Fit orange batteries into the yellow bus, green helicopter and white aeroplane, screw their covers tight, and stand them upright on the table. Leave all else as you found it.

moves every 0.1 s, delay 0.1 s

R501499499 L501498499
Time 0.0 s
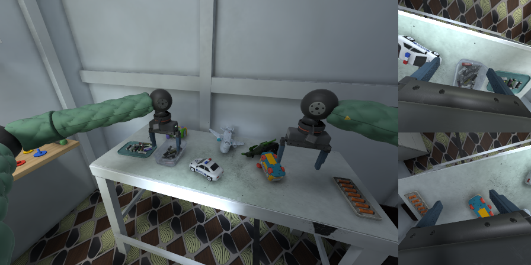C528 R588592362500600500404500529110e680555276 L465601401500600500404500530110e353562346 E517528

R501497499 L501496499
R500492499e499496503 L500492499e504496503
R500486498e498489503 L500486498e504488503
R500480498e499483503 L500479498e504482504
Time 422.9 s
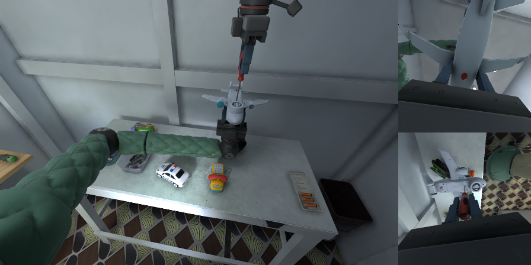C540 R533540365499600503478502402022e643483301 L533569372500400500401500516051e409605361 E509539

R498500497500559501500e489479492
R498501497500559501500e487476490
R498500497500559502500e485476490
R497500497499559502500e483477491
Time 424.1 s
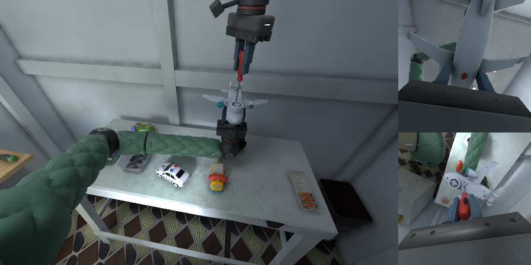C540 R532539366500600503464497593022e620448279 L533569372500400500401500516051e410605362 E509539

R500493498500491500500e516520519
R502496498500472500500
R503499498500462499500
R501498497500453499500e519528523
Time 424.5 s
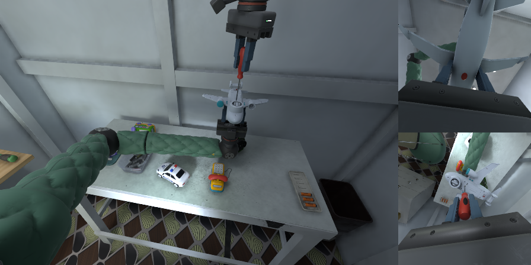C540 R532538365499600503436498577022e628456285 L533569372500400500401500516051e409605361 E509539

R500498497500447498500
R500498497501443498500e518533525
R501499498500441499500e517533524
R502499499500442499500
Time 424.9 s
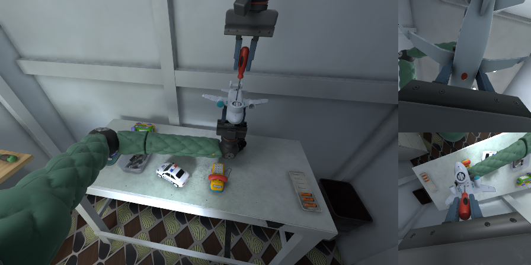C540 R532538365499600503400499504022e637468292 L533569372500400500401500516051e409605361 E509539

R501499499500442498500e512532523
R501499499501441498500e509530521
R500498500501441498500e508529521
R500499500500442498500e507529521
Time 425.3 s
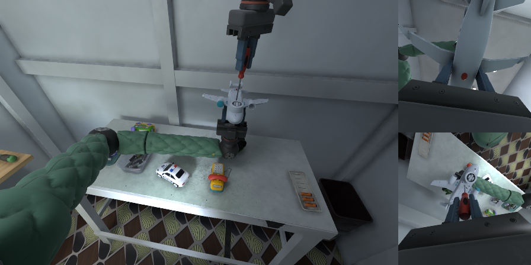C540 R533538365499600503432502427022e642479299 L533569372500400500401500516051e409605361 E509539

R500499500500441498500
R500499500500444499500e504528519
R499499501500448499500e502523516
R499498500501449498500e499515512
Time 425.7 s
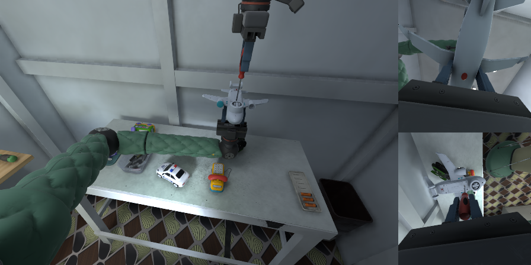C540 R533538366499600502509502400022e645490305 L533569372500400500401500516051e409605361 E509539

R498498500501446498500e499516513
R497498500500442498500e499521516
R497499500500442499500
R498499501500442499500e499526517
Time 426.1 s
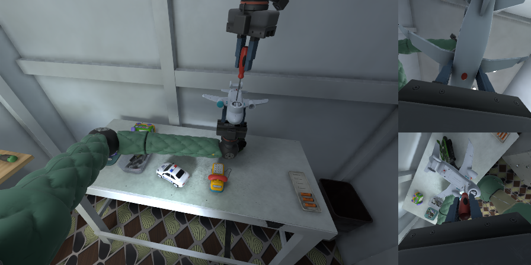C540 R533538366499600502580502440022e645497310 L533569372500400500401500516051e409605361 E509539

R498499500500441498500
R497499499501441498500e498524516
R497499498501442499500e498523514
R497498498500451499500
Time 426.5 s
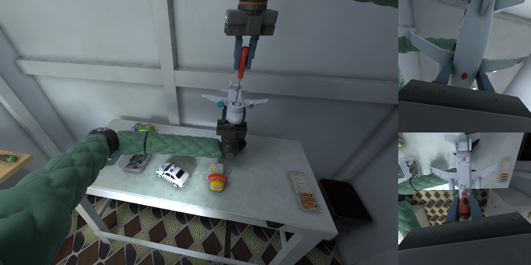C540 R532538366499600503597500522022e645505314 L533569372500400500401500516051e409605361 E509539

R498499498500470499500
R499499499500488500500
R499498498500495500500
hold
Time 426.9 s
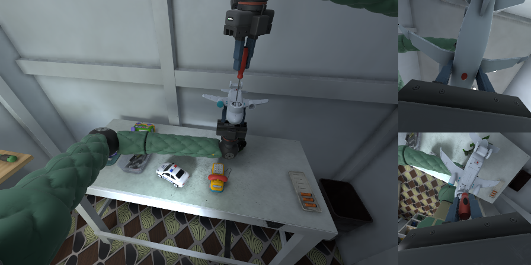C540 R532538366499600502587500550022e645509316 L533569372500400500401500516051e409605361 E509539

hold
hold
R499503500500504500500
R500507500500510500500e499502501
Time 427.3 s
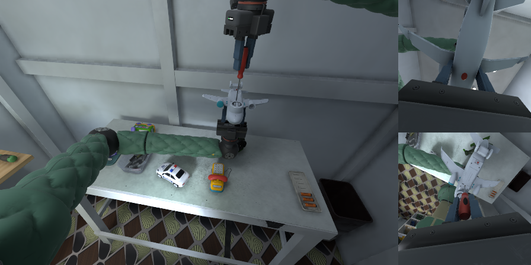C540 R532538366499600502588499548022e645509317 L533569372500400500401500516051e409605361 E509539

R500505500500527500500e500495498
R501502499500546501500e499489495
R501500498500555501500
R501501498500556501500e499486493
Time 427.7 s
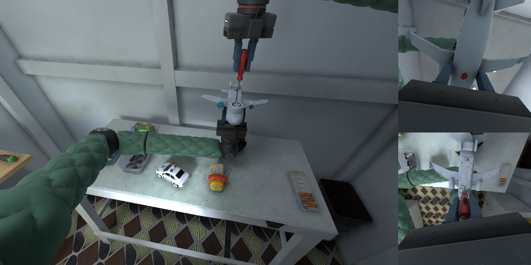C540 R532539367499600502600501493022e646504313 L533569371500400500401500516051e409605361 E509539

R501501498500557501500
R501501498500557501500e498484492
R501502498499557501500e496482492
R500501497499558501500
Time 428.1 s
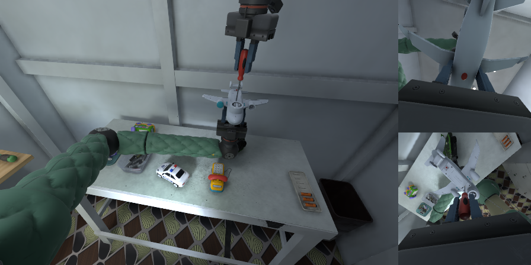C540 R533539366499600502560502420022e645494308 L533569372500400500401500516051e409605361 E509539

R500501496500558501500e495482492
R499501496500559501500e493480491
R499501496499559501500e492480492
R498501496499560501500e490480493
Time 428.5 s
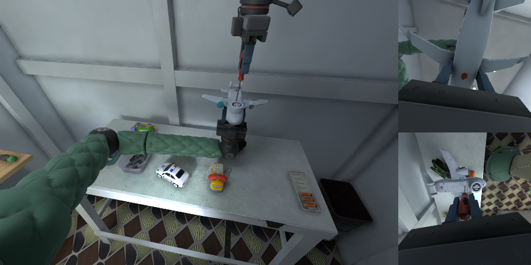C540 R533540366499600503477502403022e643484302 L533569372500400499401500516051e409605361 E509539

R498501497499558501500e490480493
R498502497499559501500e488479492
R497501497500559501500
R497501497500560501500e484477491
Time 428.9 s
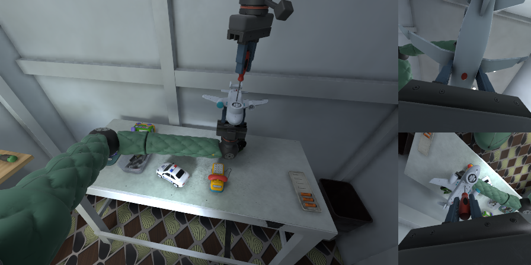C540 R533540365500600503411501455022e639474296 L533570372500400500401500516051e409605361 E509539

R497501498500560502500e482475490
R497501498500560502500e480475490
R497501499500558501500e477476491
R497501500500560502500e475474490
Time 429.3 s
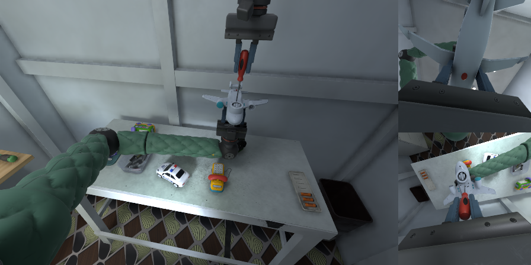C540 R532540365500600502409499540022e632461289 L533569372500400500401500516051e409605361 E509539

R497501500500559502500
R498501500500558501500e471475490
R498498500500541501500
R499493499500519500500e494499503
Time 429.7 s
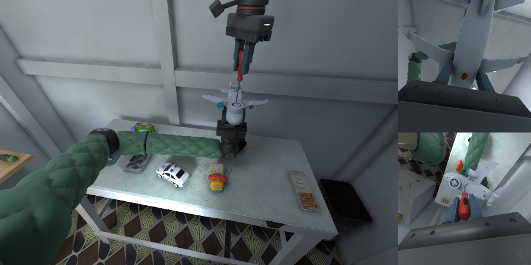C540 R531539366500600502463498593022e622450282 L533569372500400500401500516051e409605362 E509539

R500493498501493500500e514519517
R502496498500472500500e522528523
R503499498500462499500e519528523
R502499498500454499500e518529523
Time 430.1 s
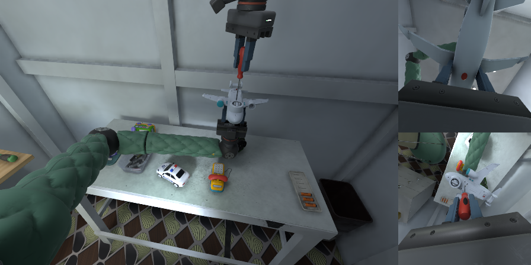C540 R532538365500600502436498577022e629458286 L533569372500400500401500516051e409605361 E509539

R500498497500447499500
R500498497500442499500e518533525
R501499498500443499500
R501499498500441498500e512531522
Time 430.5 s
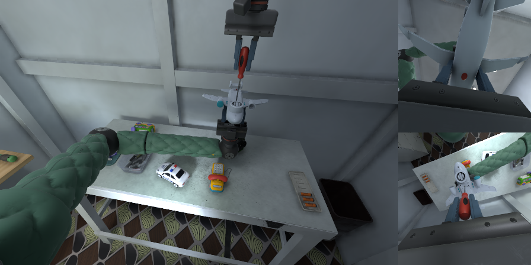C540 R532538365499600502400499505022e638470294 L533569372500400500401500516051e409605361 E509539

R501500499500441498500e510530521
R501499500500441499500e509530521
R501498500500441499500
R500498500501440498500e506529520
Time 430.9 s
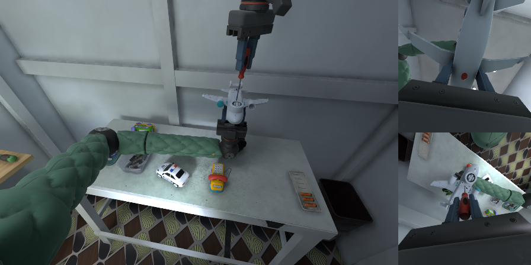C540 R533538365499600502432501427022e643482301 L533569372500400500401500516051e409605361 E509539

R500499500501441498500
R499499500500445499500e503525517
R499499500500449499500e500515512
R499498501500449499500e499515512
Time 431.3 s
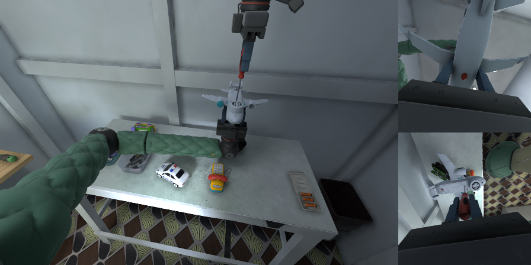C540 R533538366499600502508502400022e645490305 L533569372500400500401500516051e409605361 E509539

R498498500500446498500e500521515
R498499500500444498500
R498499501501443499500e499525517
R497499501500442499500
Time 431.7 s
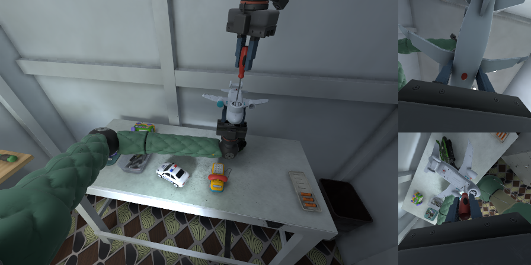C540 R533538366500600502580502440022e645498310 L533569372500400500401500516051e409605361 E509539

R497499499500441499500e498524516
R497499499500441499500
R497498498501443499500e497523514
R497499498501451499500
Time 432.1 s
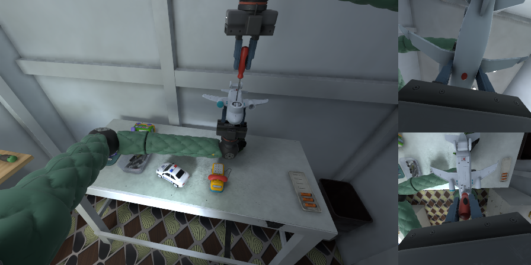C540 R532538367499600502598500522022e645507316 L533569372500400500401500516051e409605361 E509539

R498498498500469499500
R499498499500486499500
hold
hold
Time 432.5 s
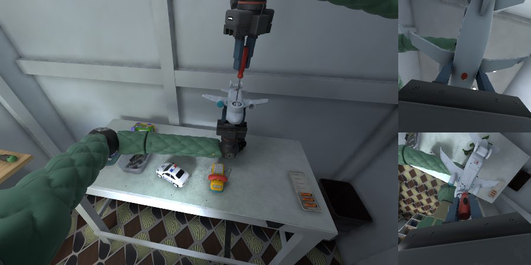C540 R532538367500600502587499549022e645510317 L533569372500400500401500516051e409605361 E509539

hold
R499504499499503500500
R500508500499509501500e499504502
R500505500500527501500e501497498
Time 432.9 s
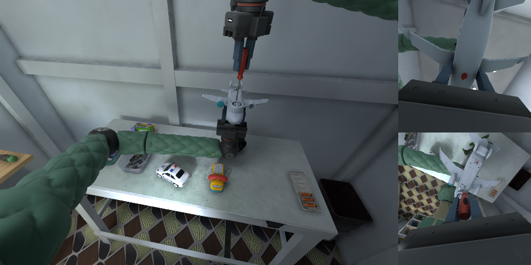C540 R532540367500600501590500544022e645510317 L533569372500400500401500516051e409605361 E509539

R501502499500545501500e500490495
R501501498500555501500
R501501498500557501500e499486493
R501501499500557501500
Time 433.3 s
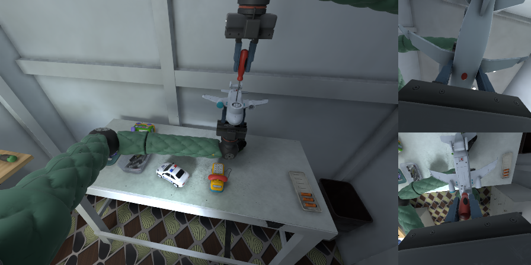C540 R533540367499600501596501472022e645503313 L533570371500400500401500516051e409605361 E509539

R501501498500557500500e499484492
R501501498500557500500e497482492
R501501497500556500500
R500501497500556501500e496484492
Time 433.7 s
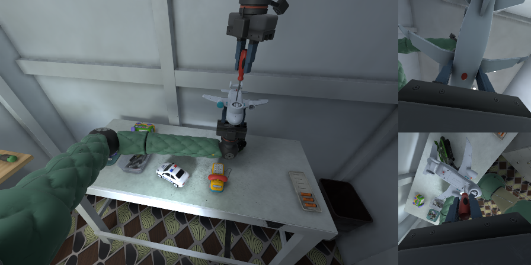C540 R533540366499600501544502410022e645495308 L533570372500400500401500516051e409605361 E509539

R500501497500557500500
R499501496500558500500e493480492
R498501496500558500500e492479492
R498501496499558501500e491479492
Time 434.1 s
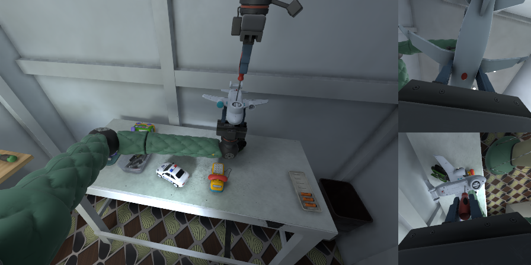C540 R533540366499600502462501408022e643485302 L533570372500400500401500516051e409605361 E509539

R498502497499560501500e489478491
R498501497499561501500
R497501497500560500500e485478492
R497501498500560500500e483475491
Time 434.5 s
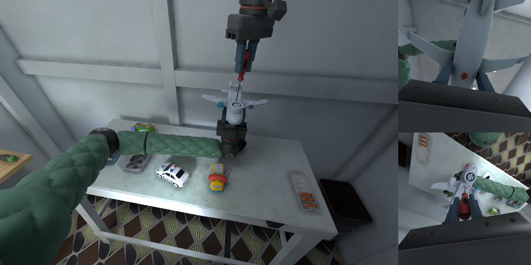C540 R533540365499600502404500471022e639474296 L533569372500400500401500517051e409605361 E509539

R497501498499559501500e481475490
R497501499499560501500
R497501499500560501500e477475490
R497501499500560501500e475472489
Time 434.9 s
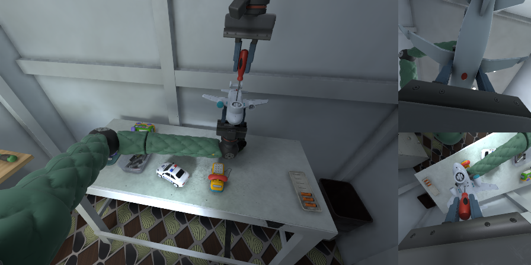C540 R532540365499600501416499555022e631461289 L533569372500400500401500517051e409605361 E509539

R498501499500560501500e472472489
R498498499500545501500
R499494499500523500500e492498502
R500492499500493500500
